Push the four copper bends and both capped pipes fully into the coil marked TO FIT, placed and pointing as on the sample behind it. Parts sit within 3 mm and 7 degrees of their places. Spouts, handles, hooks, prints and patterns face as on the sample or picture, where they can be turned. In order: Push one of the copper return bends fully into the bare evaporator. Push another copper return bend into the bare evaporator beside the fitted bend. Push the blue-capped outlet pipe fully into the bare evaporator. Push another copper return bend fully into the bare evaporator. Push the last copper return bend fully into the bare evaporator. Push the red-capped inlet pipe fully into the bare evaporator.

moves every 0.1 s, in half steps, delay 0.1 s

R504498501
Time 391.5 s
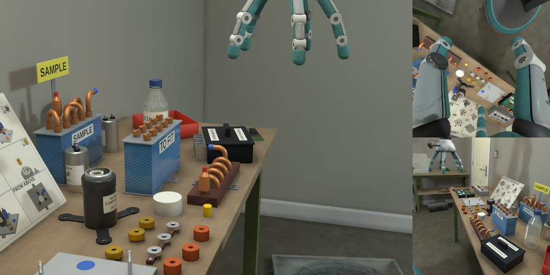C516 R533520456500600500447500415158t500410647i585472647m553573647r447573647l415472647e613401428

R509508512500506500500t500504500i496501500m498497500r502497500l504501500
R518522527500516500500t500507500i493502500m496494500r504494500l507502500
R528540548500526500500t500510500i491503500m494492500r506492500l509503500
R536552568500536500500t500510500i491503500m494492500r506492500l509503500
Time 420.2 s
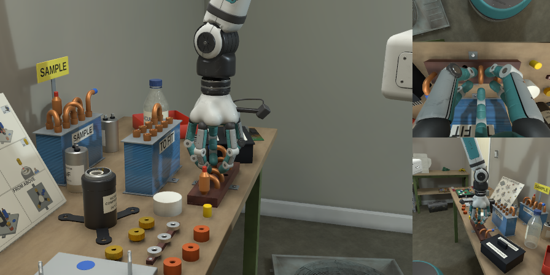C516 R506587503500600500407500464035t500474647i524492647m515521647r485521647l476492646e545432479

hold
hold
R503502499
Rt500502500i498501500m501499501r502498500l501500500
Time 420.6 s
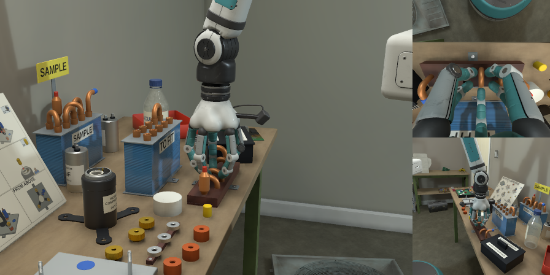C516 R506588503500600500407500464034t500474647i524492647m513520646r485521647l476492646e544433480

Rt500505500i495502500m499497501r504495500l504501500
Rt500505500m499497501
Rt500505500i495502500m498496500r500500499l504502500
Rt500505500i495502500m497495500l505502500
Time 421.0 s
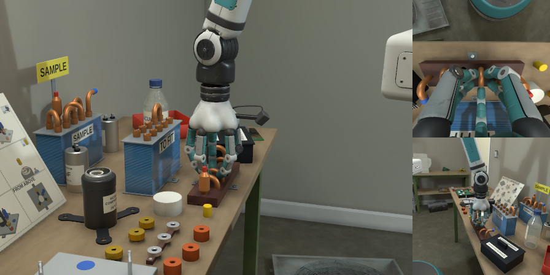C516 R506588503500600500407500464027t500480647i519494647m511516647r486519648l479493647e544434480

Rt500503500i495501500
Rt500499500i499500500m497496500l505501500
Rm497495500l505502500
Rm497495500l505502500
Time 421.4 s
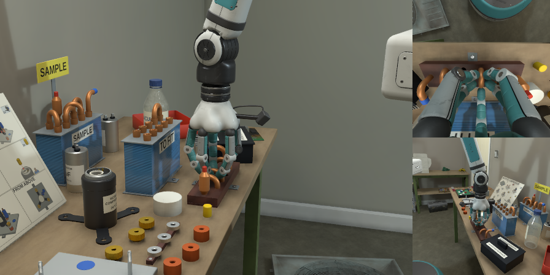C516 R506588503500600500407500464024t500480647i518495647m508511647r485521647l485495647e544434480

Rm497495500l505502500
Rm499499500l506502500
Rt500503499i496501498m497497497r502498499l503501498
Rt500506497i491502496m494493494r505494497l507502495
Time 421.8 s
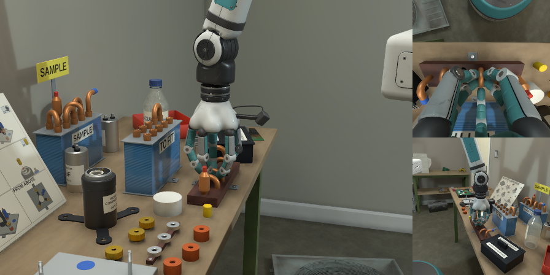C516 R506588503500600500407500464022t500481647i517495647m507509647r485520647l488496647e544434480

Rt500506497i490502495m493491494r505493496l508502494
Ri492502496m494492495
Rr505494497
Rl507503496
Rm494493495l507504496
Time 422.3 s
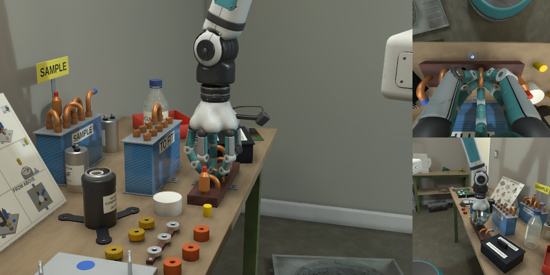C516 R506588503500600500407500464020t500481646i516496646m507509647r485519646l488496647e544434480

hold
R502496501
R502484501
R502468501
R499448502500498500500
R494432504500492500500
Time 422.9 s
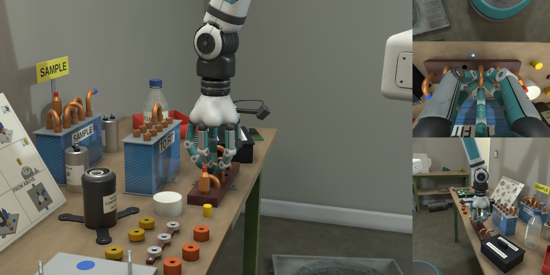C516 R506582503500600500407500463020t500481646i516496646m507509647r485519646l488496647e546429478

R483412511500484500500
R473396518500474500500
R465390522500470500500
R460394524500468500500
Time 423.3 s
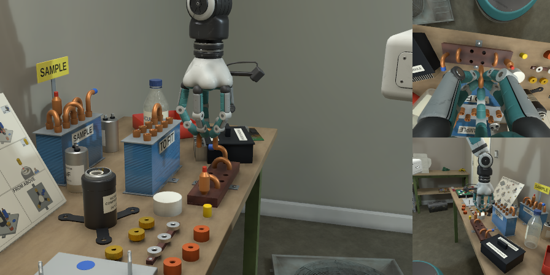C516 R500561507500600500414500448020t500481646i516496646m507509647r485519646l488496647e554419473

R445410532500466500500
R428430543500464500500
R420464548500468500500
R420488548500472500500i493500497m493493495r505495497l507504495
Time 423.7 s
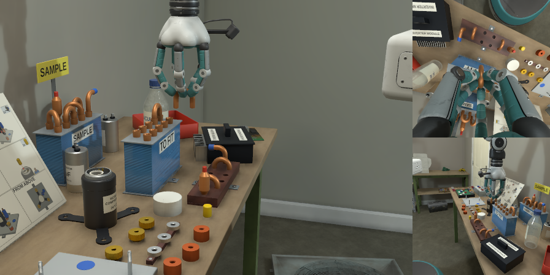C516 R486546515500600500430500428020t500481646i516496646m507509647r485519646l488496647e553420473

R439500536500482500500
R462500523499492502500
R483500511
R496498505
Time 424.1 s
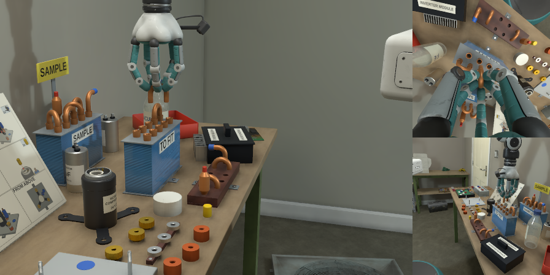C516 R476547521500600500437500422020t500481646i516495646m507509647r486520646l488496646e548427476

R499498502502500501500
R502500501
hold
hold
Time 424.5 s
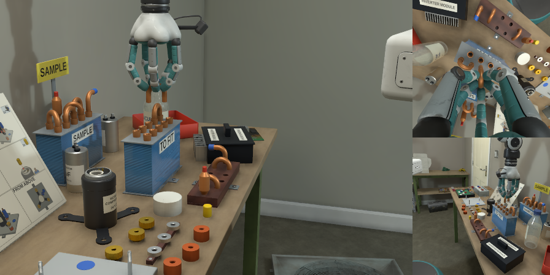C516 R475547521500600500437500422020t500481646i516495646m507509647r486520646l488496646e547427476

hold
R504514501497498501500
R504532501496498501500
R504544501496498499500
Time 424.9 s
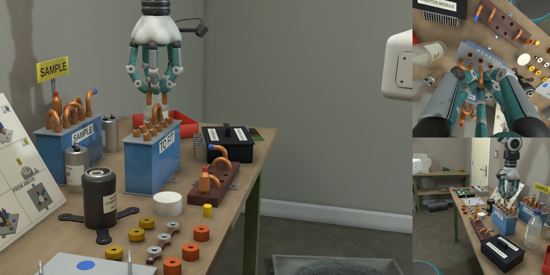C516 R475550521500600499437499422020t500481646i516495646m507509647r486520646l488496646e546429477

R502544501
R502532501
R503518499
R503510499
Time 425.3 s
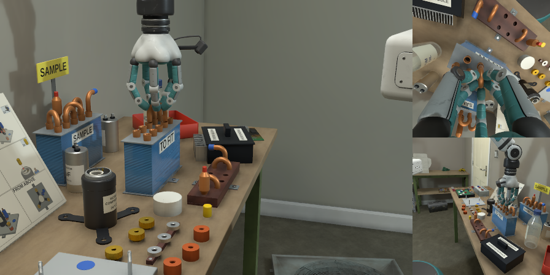C516 R475558521501600498438499422020t500481646i516495646m507509647r486520646l488496646e544433479

R502508501
R504506501
hold
hold
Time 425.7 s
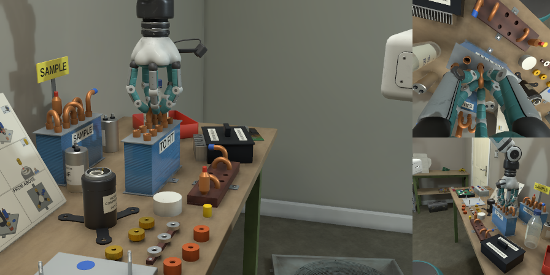C516 R475559521500600498438499421020t500482646i516496646m507509647r485520646l488496646e544434479

R504500499t500502499i496500498m496496497r503497498l503502498
R504498499t500499500i500500501m500499500r500499500l501500500
Ri501500500m500501500r500501500l499500500
Rm500501500r500501500
Rt500499500i501499500m500501500r500501500
